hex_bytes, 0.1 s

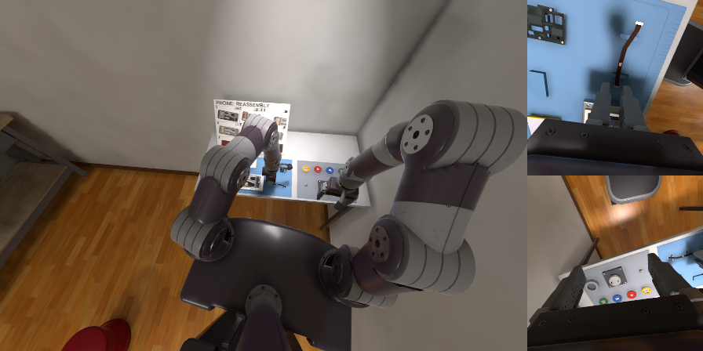R 271 649 261, 0 100 0, -97 0 25, 94. L 38 854 448, 0 100 0, -9 0 -100, 18. Base. Camera 894, 0 87 49, 100 0 0

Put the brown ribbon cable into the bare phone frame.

800800800800800800000809811818800800800CEF800800800
